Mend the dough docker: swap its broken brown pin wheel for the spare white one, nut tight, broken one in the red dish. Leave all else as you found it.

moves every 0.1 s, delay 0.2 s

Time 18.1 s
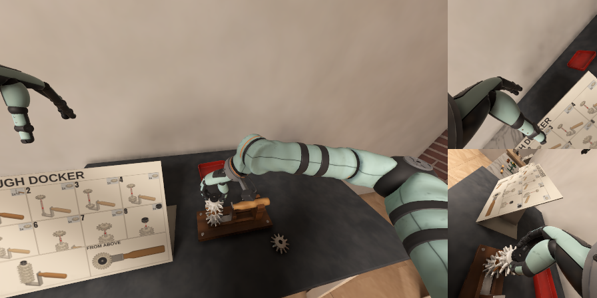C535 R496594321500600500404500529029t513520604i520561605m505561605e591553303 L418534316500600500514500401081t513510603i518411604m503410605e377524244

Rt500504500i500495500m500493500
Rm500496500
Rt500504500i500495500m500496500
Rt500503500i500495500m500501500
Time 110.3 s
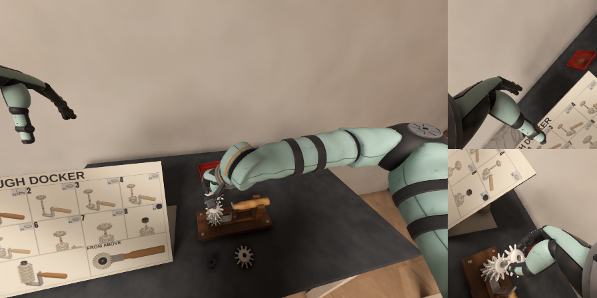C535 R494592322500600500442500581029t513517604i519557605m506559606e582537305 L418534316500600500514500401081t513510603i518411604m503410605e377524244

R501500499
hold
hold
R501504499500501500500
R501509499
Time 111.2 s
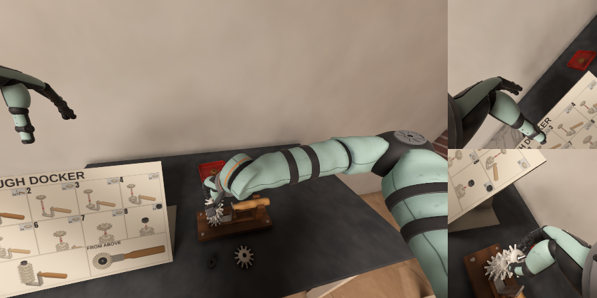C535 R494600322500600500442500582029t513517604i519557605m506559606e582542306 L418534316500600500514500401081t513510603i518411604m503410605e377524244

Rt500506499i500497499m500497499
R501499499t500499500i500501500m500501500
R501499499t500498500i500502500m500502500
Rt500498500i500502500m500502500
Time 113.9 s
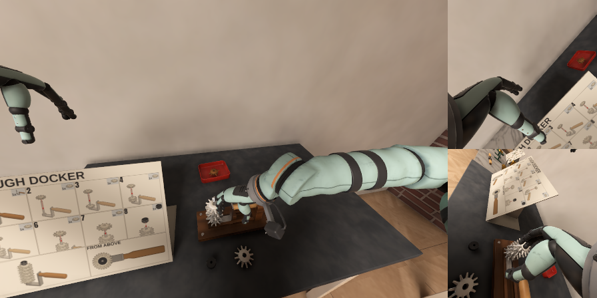C535 R511595305499600501409499541054t512506605i520573605m505573605e607542291 L418534317500600500514500401081t513510603i518411604m503410605e377524244

R513528485500483499500
R511530488499483499500
R508531491499484500500
R505531494500485500500e498515503
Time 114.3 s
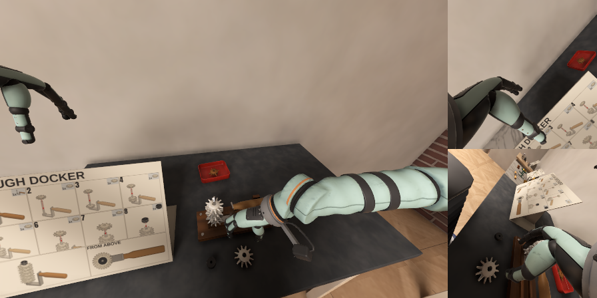C535 R517607297500600500401500517054t512506605i520573605m505573605e612549288 L418534317500600500514500401081t513510603i518411604m503410605e377524244

R503525496501488500500
R501517498500493500500
R500508499500497500500
hold
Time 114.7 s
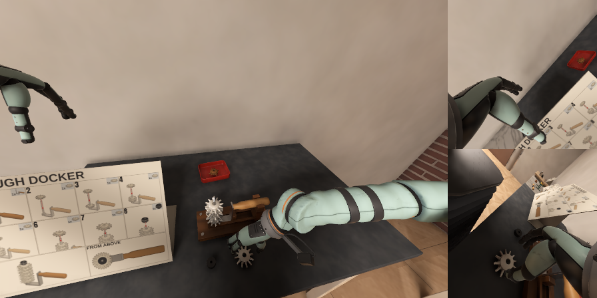C535 R519620295500600500400500497054t512506605i520573605m505573605e611555288 L418534316500600500514500401081t513510603i518411604m503410605e377524244

hold
hold
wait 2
R499505499500498499500
R498512499500497499500
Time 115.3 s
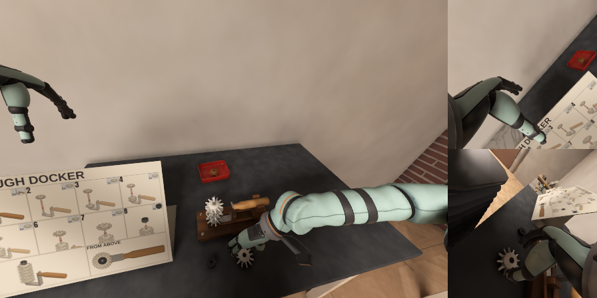C535 R519621295500600500400500495054t512506605i520573605m505573605e611555289 L418534316500600500514500401081t513510603i518411604m503410605e377524244

R499512499
R500509499
R500507499
R500505499
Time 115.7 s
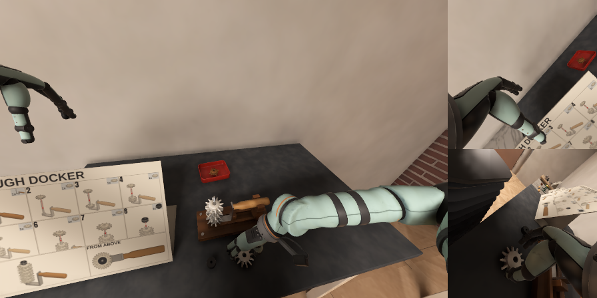C535 R519626295501600500400501492054t512506605i520573605m505573605e610559290 L418534316500600500514500401081t513510603i518411604m503410605e377524244

R501502499
hold
R500499499
Rt500503500i500498500m500497500
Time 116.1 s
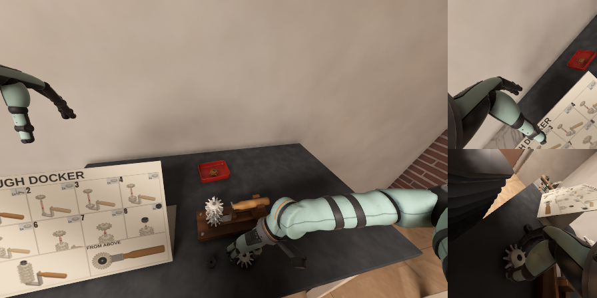C535 R519628295501600500400501492054t512506605i520573605m505573605e610560290 L418534316500600500514500401081t513510603i518411604m503410605e377524244

Rt500509500i500492500m500492500
Rt500512500i500488500m500488500
Rt500512500i500488500m500488500
Rt500511500i500489500m500489500
Rt500503499i500499499m500499499
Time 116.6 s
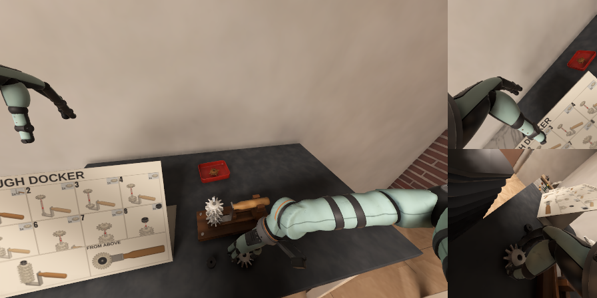C535 R519628295501600500400501493037t513515605i520564606m505564605e609560290 L418534316500600500514500401081t513510603i518411604m503410605e377524244

Rt501508498i499496499m500496498
Rt501511498i499494499m500494498
Rt501512498m500493499
Rt501513498i500493499m500492499
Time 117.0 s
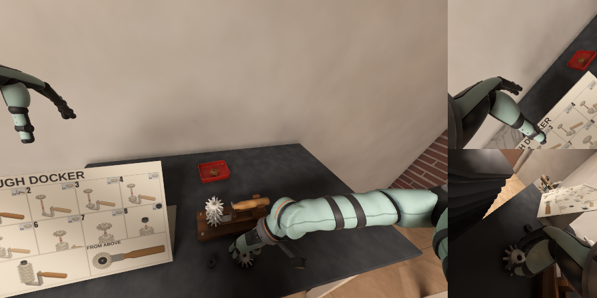C535 R519628295501600500400501493031t513517604i520560605m505561605e610560290 L418534316500600500514500401081t513510603i518411604m503410605e377524244

hold
Rt501515497i500493498m499491497
Rt501516496i499492498m499490497
R500497499t501518496
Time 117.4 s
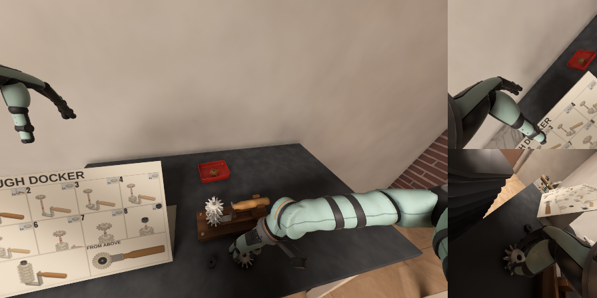C535 R519628295501600500400501493029t513518605i520559606m506561606e610560290 L418534316500600500514500401081t513510603i518411604m503410605e377524244

R500485499500503500500
R499471500500506500500t501520495i500491498m499489496
R496461503500511500500
R493455507500516500500t501522494i500490497m499487495
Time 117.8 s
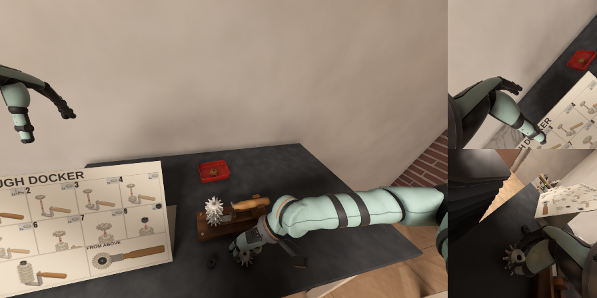C535 R518622295501600500400501497029t513518605i519559605m506561606e610556289 L418534316500600500514500401081t513510603i518411604m503410605e377524244

R488456512500518500500t502523493i499489497
R482459517500518501500
R478463522500517501500
R476467525500517500500
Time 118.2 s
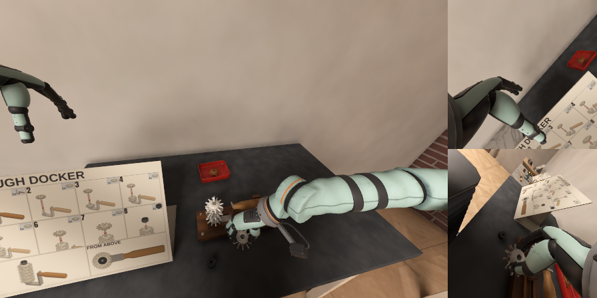C535 R513603301500600500403500523029t513518605i519558605m506561606e608546291 L418534316500600500514500401081t513510603i518411604m503410605e377524244

R475469526500518500500
R474470527501518500500
R474473526501517500500
R477478524501516501500
